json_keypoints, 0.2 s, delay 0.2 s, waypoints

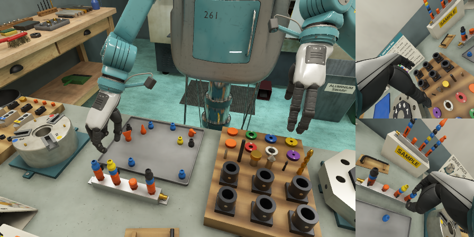R 528 -221 142, 0 0 -100, 97 -26 0, 18, tips 15 24 124, 15 70 125, 7 44 69. L 417 193 248, 0 0 -100, -100 0 0, 96, tips 15 12 123, 21 -106 124, 4 -106 125. Base. Camera 844 65 533, -74 -23 -63, -28 96 -2
{"right": {"points": [527.3, -220.8, 261.7, 509.4, -215.9, 141.7, 546.2, -225.9, 141.8], "thumb": [14.8, 24.0, 123.9], "index": [15.5, 69.8, 125.3], "middle": [6.8, 44.4, 68.6]}, "left": {"points": [417.4, 193.1, 368.1, 359.4, 193.1, 248.1, 475.4, 193.1, 248.0], "thumb": [15.2, 12.0, 123.1], "index": [21.2, -105.7, 124.2], "middle": [4.1, -106.2, 125.3]}, "base": [0.0, 0.0, 0.000]}

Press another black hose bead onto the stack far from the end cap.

{"right": {"points": [429.3, -254.5, 233.8, 410.3, -249.4, 113.9, 448.1, -259.6, 113.8], "thumb": [15.0, 23.1, 124.0], "index": [15.8, 70.4, 125.4], "middle": [6.2, 43.6, 74.0]}, "left": {"points": [417.3, 192.8, 368.0, 359.2, 192.9, 248.0, 475.2, 192.9, 248.0]}, "base": [-0.6, -0.1, 0.000]}
